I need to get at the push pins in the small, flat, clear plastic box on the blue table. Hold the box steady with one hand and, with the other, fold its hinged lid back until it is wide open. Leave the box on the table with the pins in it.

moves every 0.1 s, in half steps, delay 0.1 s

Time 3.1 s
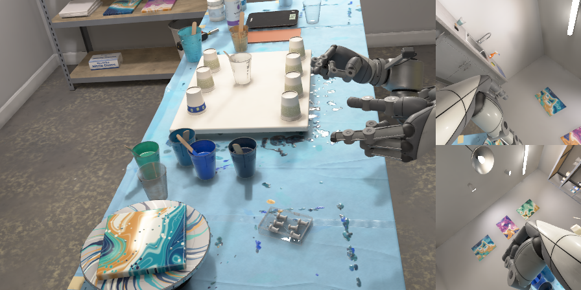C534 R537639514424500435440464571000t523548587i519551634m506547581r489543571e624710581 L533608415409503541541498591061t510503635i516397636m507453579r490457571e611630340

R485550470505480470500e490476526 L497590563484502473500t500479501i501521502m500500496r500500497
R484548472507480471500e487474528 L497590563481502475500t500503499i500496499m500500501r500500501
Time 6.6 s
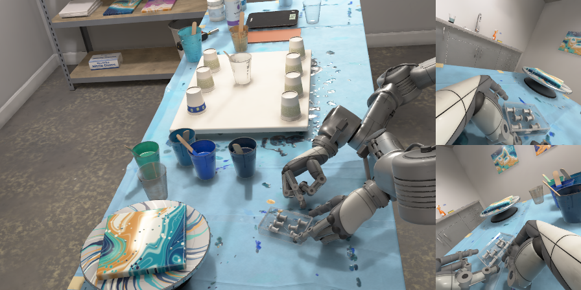C534 R522702479493553415400500508000t522547587i519549634m506547581r489543571e609692585 L521702461423554533544506590050t511495635i516404637m507453578r489456570e562628401

R501508496 L497510503t499506499i500493499m500500502e496496516
R500502498 Lt499509498i500490498r500500502e497496512
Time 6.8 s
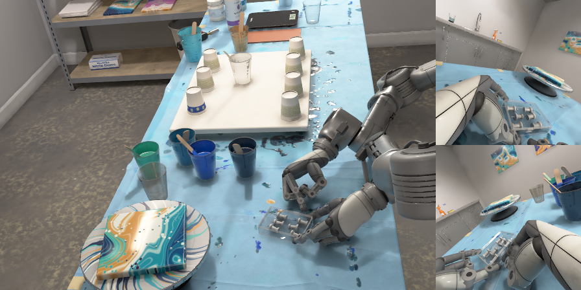C534 R521703478493553415400500509000t522547587i519549634m506547581r489543571e609693585 L520703462423554534544506590054t511497635i516400636m507453580r489456571e562628403

L502502500i500497499
Lt499505499
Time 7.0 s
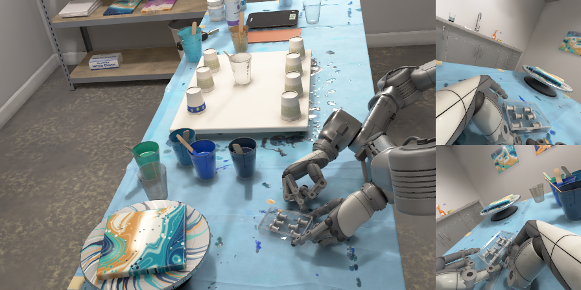C534 R521703478493553415400500509000t522547587i519549634m506547581r489543571e609693584 L520703462423554534544506590057t511498634i516397635m507453580r489456571e562627403

Lt500501500i500503501
Lt501496500i500506500
Li500506500
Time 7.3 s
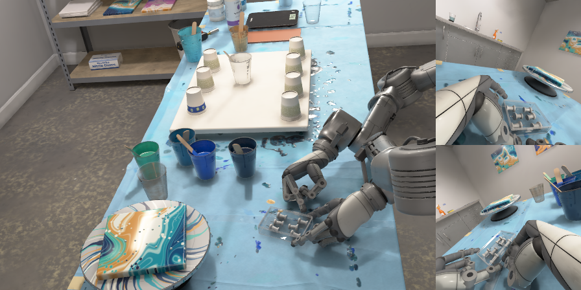C534 R521703478493553415400500509000t522547587i519549634m506547581r489543571e609693584 L520703462423554534544506590056t511498634i516398636m507453580r489456571e562627403

Lt501495500i500504500
Lt501495500i500505500
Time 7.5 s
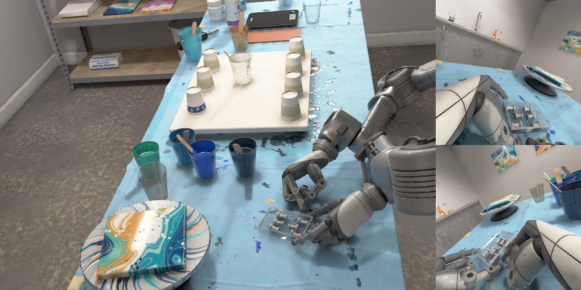C534 R521703478493553415400500509000t522547587i519549634m506547581r489543571e609693584 L520703462423555534544506590052t511496634i516403635m507453580r489456571e562627403

Lt501494500i500506500
hold
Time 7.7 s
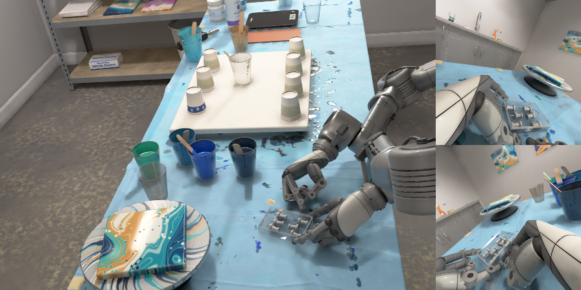C534 R521703478493553415400500509000t522547587i519549634m506547581r489543571e609693584 L520703462423555534544506590048t511494634i516405635m507453580r489456571e562627403

Lt500499500i500501500
Lt501486500i501513500m500500498r500500498
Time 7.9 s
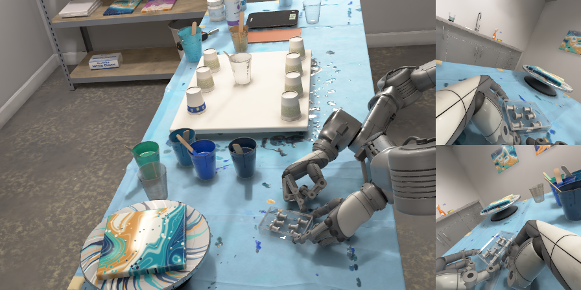C534 R521703478493553415400500509000t522547587i519549634m506547581r489543571e609693584 L520703462423555534544506590047t511493634i516407635m507453580r489456571e562627403

Lt502472497i502527497m500500496r500500497
Lt503461494i503537493r500500497
Lt503462493m500500497r500500497
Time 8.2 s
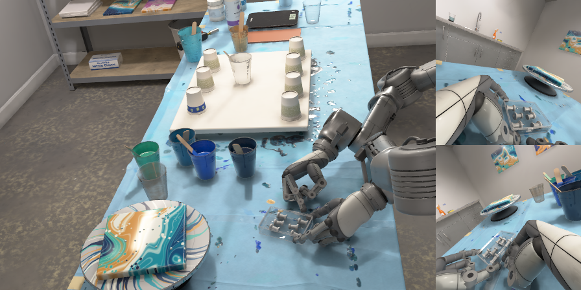C534 R521703478493553415400500509000t522547587i519549634m506547581r489543571e609693584 L520703462423555534544506590044t512491634i516409635m507453577r489456569e562627403

Lt503461493i504537492m500500497r500500497
Lt503462493m500500497r500500497
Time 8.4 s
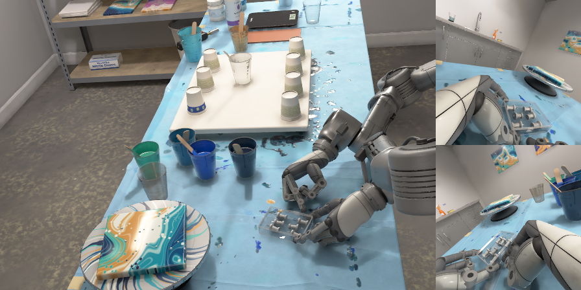C534 R521703478493553415400500509000t522547587i519549634m506547581r489543571e609693584 L520703462423555534544506590043t512491634i516409635m507453576r489456567e562627403

Lt503462493m500500497r500500497
R502498499 Lt503462493i502537492m500500497r500499497
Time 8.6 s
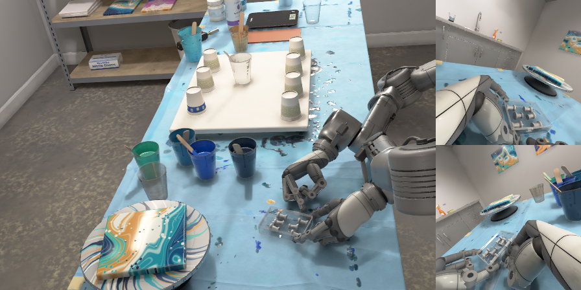C534 R521703478493553415400500509000t522547587i519549634m506547581r489543571e609693584 L520703462423555534544506590043t512491634i518409636m507453574r489456566e562627403

R498500491500498500500 Lt503462492m500500497r500499497
R494500484500496500500 Lt503462492m500500497r500499497
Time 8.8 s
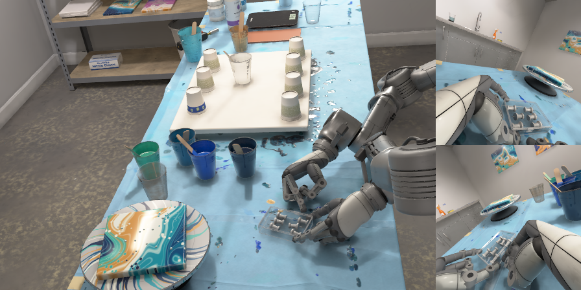C534 R521703478493553415400500509000t522547587i519549634m506547581r489543571e608693584 L520703462423555534544506590043t512491634i517409635m507453572r489456564e562627403

R494498484 L500508500502500499500t503462493m500500497e499502504
R497496487 L500514500t503462493m500499498r500499498e498500510
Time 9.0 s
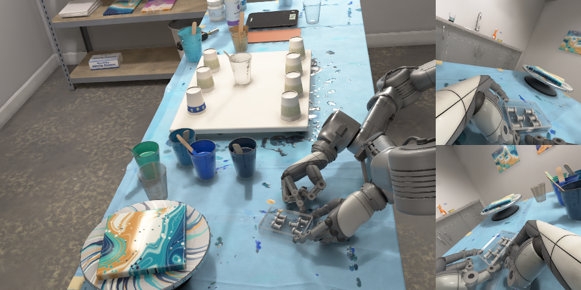C534 R520704476494553415400500507000t522547587i519549634m506547581r489543571e607692583 L520703462423555534544506590043t512490634i517409635m507453570r489455562e562627403

R500494492 L500518500503500497500t503462493m500499498e497498512
R499490494 L498522501503500497500t503462493r499498499e497502514
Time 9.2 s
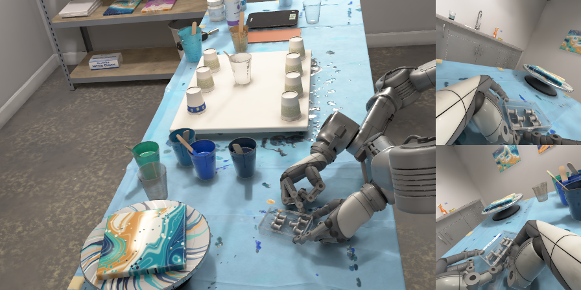C534 R520704476494553415400500507000t522547587i519549633m506547581r489543571e607692582 L520703462423554535544504590043t512490634i517409635m507452569r489455561e562626404

R498488493 L498522501t503463493e497506514
R498484493 L498522501t503463493
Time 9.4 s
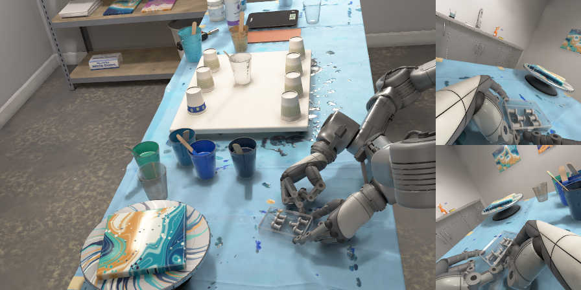C534 R520703476494553415400501507000t522547587i519549633m506547581r489543571e606692582 L520704462424554536543502590043t512490634i518408635m507452568r489453560e562625405

R498482491 Lt503463493
R496480491i499506502 L498522501t503463493
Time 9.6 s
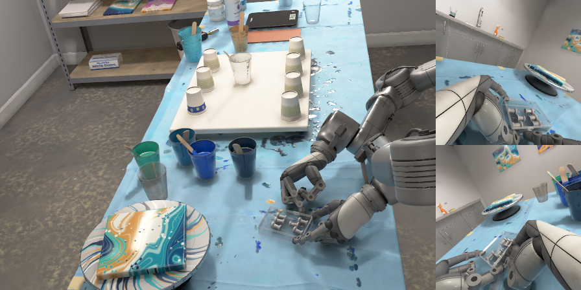C534 R520703476494553416400501507000t522547587i519548633m506547581r489543571e606692582 L520704462424554536543502590043t512490634i518408635m507452568r488453560e562625405

R497476489i499504501 Lt503463493
R498482491 Lt503464493
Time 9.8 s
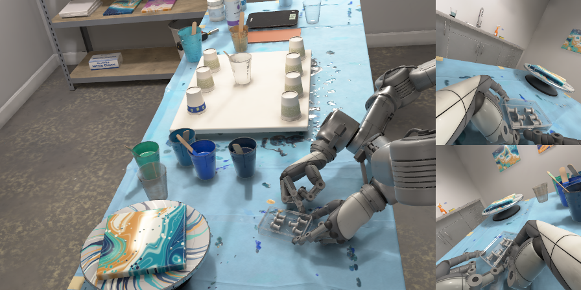C534 R520700475494553415400500507000t522547587i519550634m506547581r489543571e605691582 L520704462423554535543502590043t512489634i519408635m507452568r488453560e562625405

R499490498 Lt503464493
R498490500i500502501 Lt503463493
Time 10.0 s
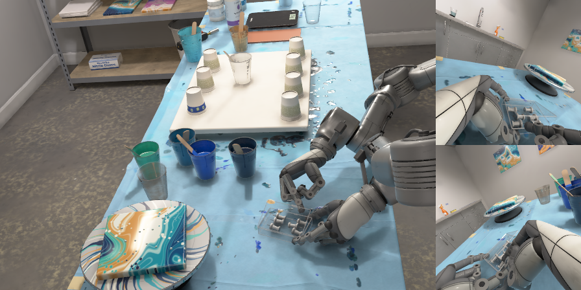C534 R520699474494553415400500507000t522547587i519550634m506547581r489543571e604690581 L520704462423554536543502590043t512489634i519408635m507452568r488453560e562625405

Lt503464493
Lt503464493
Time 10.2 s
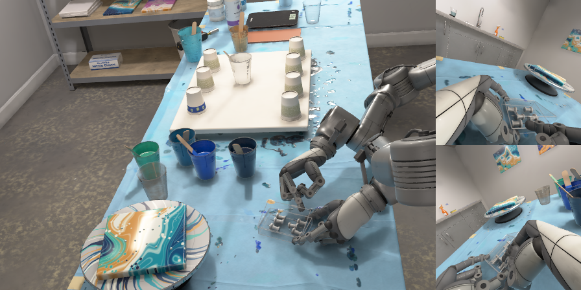C534 R520698474494553415400500507000t522548587i519550634m506547581r489543571e604690581 L520704462423554536543502590043t512489634i519408635m507452568r488453560e562625405

Lt503464493
R498500500i499503501 Lt503464493
Lt503464493
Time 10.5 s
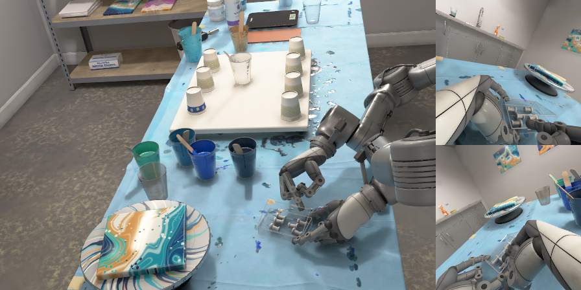C534 R520698474494553415400500507000t523548587i519550634m506547581r489543571e604690582 L520704462423554535543502590043t512489633i519408635m507452568r488453560e562625405

Lt503464493
R498490500i499504501 L500520502499502496500t502468495i501534494
R497474497 L500518500503502495500t502472496i500530495
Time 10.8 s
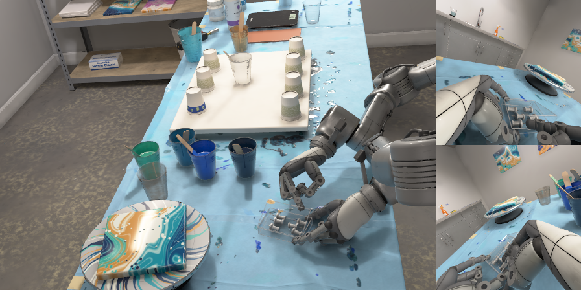C534 R520697474494553415400500507000t523548587i519550634m506547581r489543571e604689582 L520704462424554536543501590043t512489634i519408635m507452568r488453560e562625404

R491458486i499504501 L500516500506502493500t502475497i500528496
R485448470i500502501 L502514500506502493500t501476498i499526497
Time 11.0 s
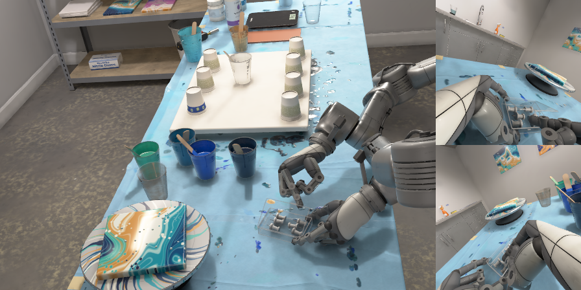C534 R519693473494553415400500507000t523548587i519551634m506547581r489543571e602687581 L520704462425554537543498590043t512489633i519408635m507452568r488453560e562625403

R476444453e459458463 L502510500505502495500t501478498i499524498
R469452441i500501500 L504508501t501478498i499523498
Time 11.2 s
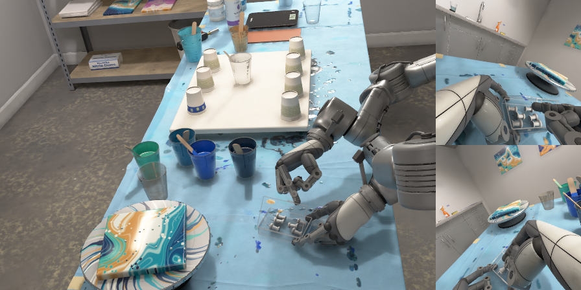C534 R516688468494553415400500507000t523548587i519552635m506547581r489543571e598683577 L520704461425555538543496590044t512490634i519408635m507452568r488453560e562625402

R466468434 L504506501t501479498
R465486430 L504504501499500498500t501479498i499522498
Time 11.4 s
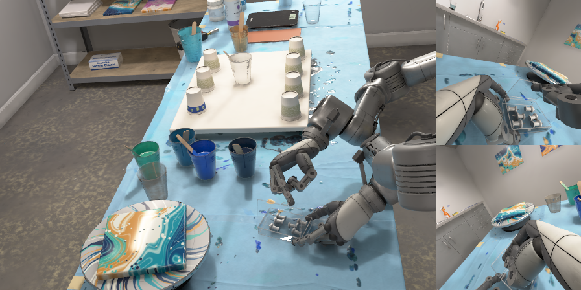C534 R513684462495553415400501507000t523548587i519552634m506547581r489543571e594680571 L520704461426555538544496590044t512490634i519408635m507452568r488453560e562624402

R467504432500500502500i500499500 L504504501498500500500t501480498
R468520437i500498500 Lt501480498
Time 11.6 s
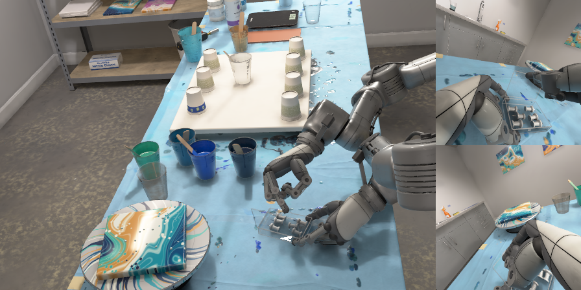C534 R509684454495553415400501506000t523548587i519552634m506547581r489543571e591679563 L520704461425555538543497590044t512490634i519408635m507452568r488453560e562624402

R473530448i500499500 L503502503t501480498i499521498
R479534460i500501500 L503502503498502500500t501480498
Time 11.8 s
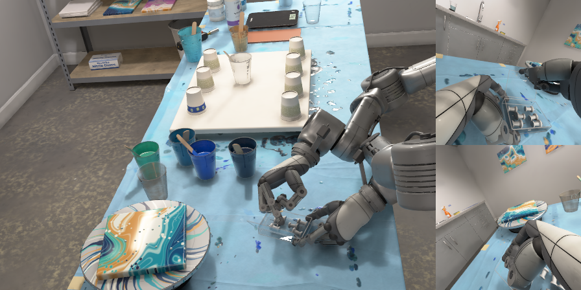C534 R506687448495553415400500506000t523548587i519549634m506547581r489543571e590680556 L520704461426555538543496590044t512490634i517408635m507452568r488453560e562624402

R488530474e498506467 L503500503t501480498
Ri499503501e497500485 Lt501480498
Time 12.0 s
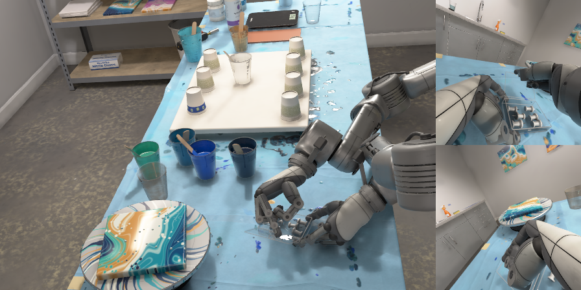C534 R504691445495553415400500506000t522547587i519549633m506547581r489543571e590681553 L520704461426555538544497590044t512490634i516408635m507452568r488453560e562624402

Ri499503501 Lt500480498
Lt500480498
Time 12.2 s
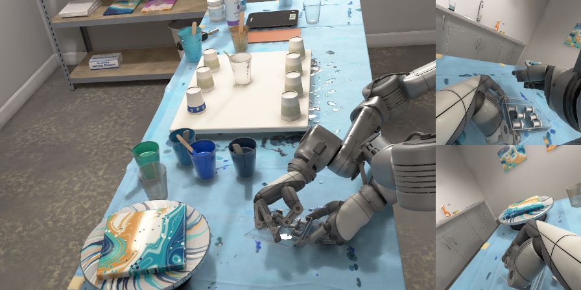C534 R504691445495553415400500506000t522548587i519549634m506547581r489543571e590680552 L520704461426555538544497590044t512490634i516408635m507452568r488453560e562624402

Ri499504501 Lt500480498
R502502500 L504500501t500490500i501511500
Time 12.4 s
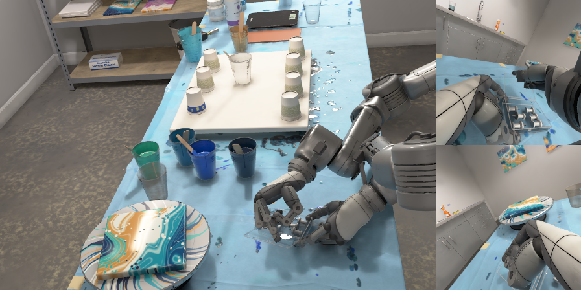C534 R504691445494553415400500506000t523548587i519550634m506547581r489543571e590681552 L520704461426555538544497590044t512490634i516408635m507452568r488453560e562624402

R500504500i499505502 L504496501t500499500i500500501
R500506498i499505502 Lt500501500i500499500
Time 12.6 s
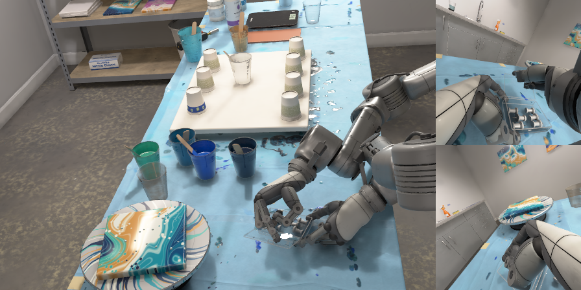C534 R504692445494553415400500506000t523548587i519551634m506547581r489543571e590681552 L520704461426555538544497590045t512491634i516407635m507452568r488453560e562624402

R499508496i499505502
R499510496i500499500 L501496502t500501500i500500499
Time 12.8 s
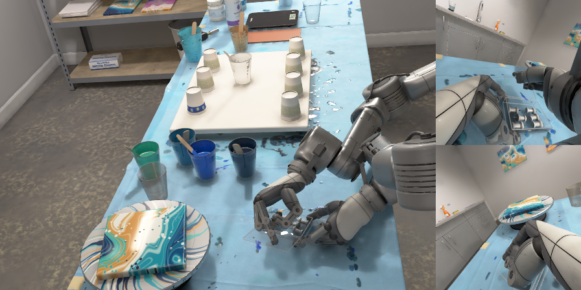C534 R503693444494553415400500507000t523548587i518555636m506547581r489543571e590681551 L520704461426555538544497590047t512492634i516406635m507452568r488453560e562624402

R501508496i500497499 Lt500501500
R504494501 L509494498t499505500i500495500m500500501
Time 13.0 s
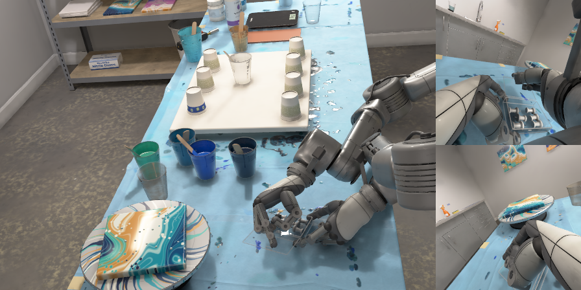C534 R503694444494553415400500506000t523548587i518553635m506547581r489543571e590682551 L520704461426555538544497590048t512493634i516405635m507452568r488453560e562624402

R507470512 L523492489t499508500i501491501m500501506r500502505
R511448529i500499500 L539480476t498510500i500488500r501503507
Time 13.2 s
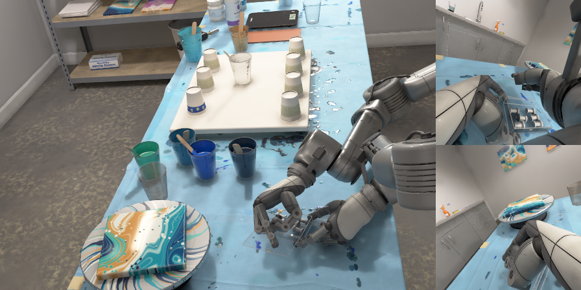C534 R503692445494553415400500507000t523548587i518552635m506547581r489543571e590681552 L522703460426555538544497590054t511496634i516400635m507452569r488453561e563623401

R517434547 L552466463t498511500i500491500m500500506r501503507
R519434564 L554452455t499506500i500495500m500500506r500501506
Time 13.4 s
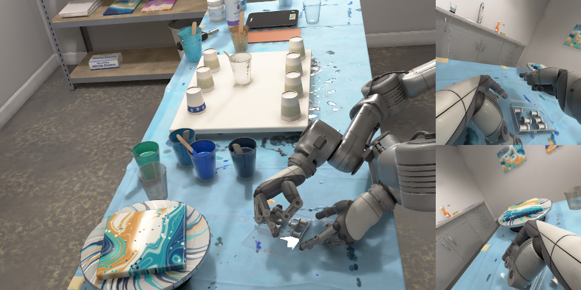C534 R505685449494553415400500507000t523548587i519552634m506547581r489543571e589679557 L527700457426555538544497590065t510504634i516393635m507453574r489456566e564621398

R523444575e504466579 L549440450m500500506r500501504
R523458584 L537438456r500500503
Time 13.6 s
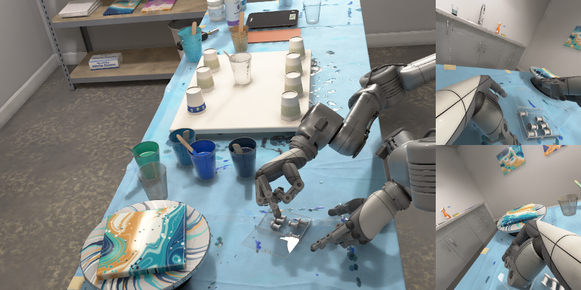C534 R507679457494553415400500507000t523548587i519551634m506547581r489543571e590676565 L532694451426555538544497590068t509506634i516391635m507453578r489456570e567616392

R524468590 L527446465m500500502
R522478588 L516464477
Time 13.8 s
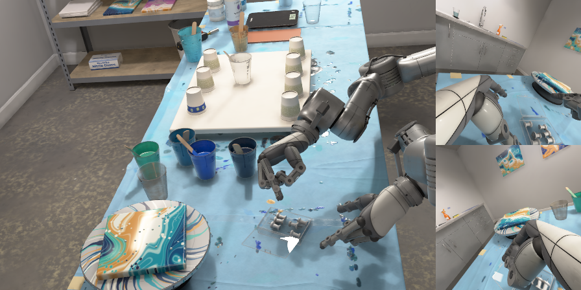C534 R509676466494553415400500507000t523548587i519551634m506547581r489543571e592674574 L535688447426555538544497590068t509506634i516391635m507453580r489456571e570611387

R522486579 L507482489
R519492566
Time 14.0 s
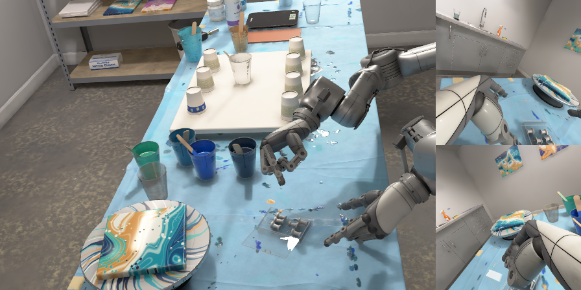C534 R511674474494553415400500507000t523548587i519551634m506547581r489543571e595673581 L536686446426555538544497590068t509506634i516391635m507453580r489456571e572610385

R514496551
R511498531e511488529
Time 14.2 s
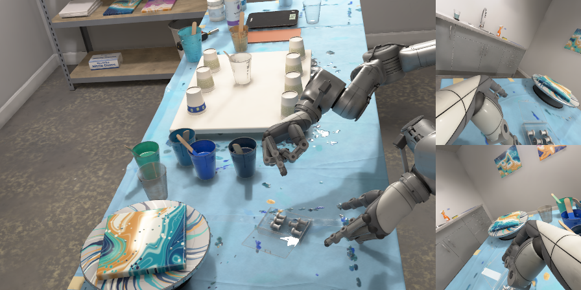C534 R513674480494553415400500507000t523548587i519551634m506547581r489543571e597672586 L536686446426555538544497590068t509506634i516391635m507453580r489456571e572610385

R507498514
hold
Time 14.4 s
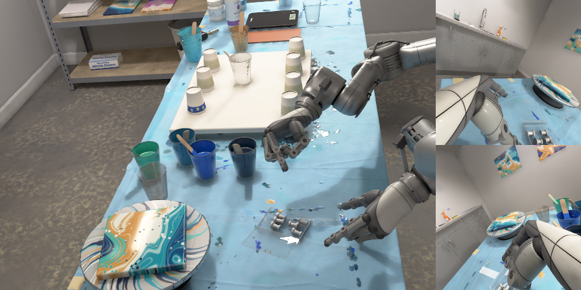C534 R513674482494552415400500507000t523548587i519551634m506547581r489543571e598671588 L536686446426555538544497590068t509506634i516391635m507453580r489456571e572610385

hold
hold
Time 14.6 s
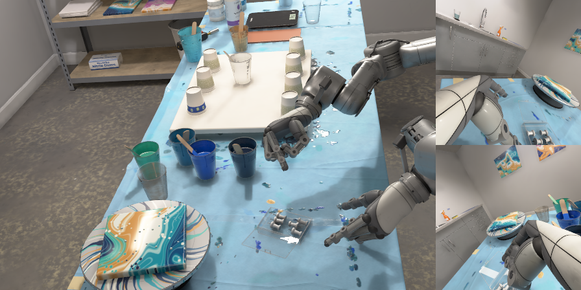C534 R513674482494553415400500507000t523548587i519551634m506547581r489543571e598671588 L536686446426555538544497590068t509506634i516391635m507453580r489456571e572610385

hold
hold
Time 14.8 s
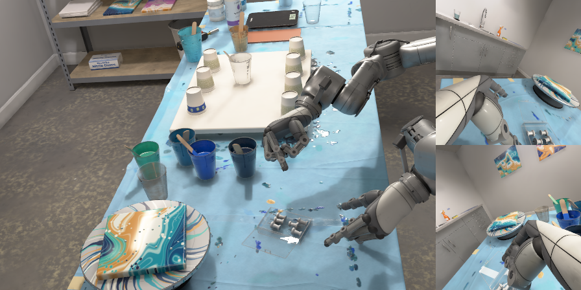C534 R513674482494553415400500507000t523548587i519551634m506547581r489543571e598671588 L536686446426555538544497590068t509506634i516391635m507453580r489456571e572610385

hold
hold
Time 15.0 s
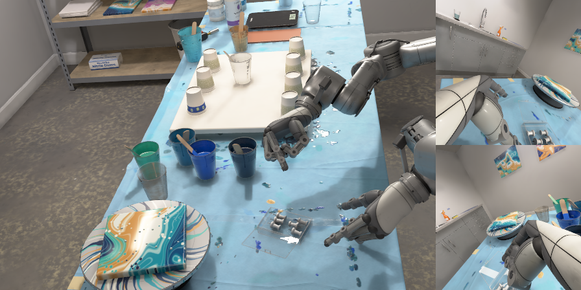C534 R513674482494553415400500507000t523548587i519551634m506547581r489543571e598671588 L536686446426555538544497590068t509506634i516391635m507453580r489456571e572610385

hold
hold
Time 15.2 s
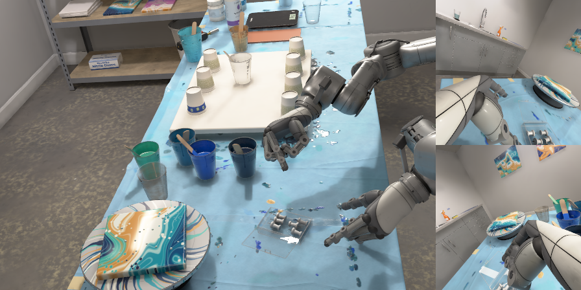C534 R513674482494553415400500507000t523548587i519551634m506547581r489543571e598671588 L536686446426555538544497590068t509506634i516391635m507453580r489456571e572610385

done
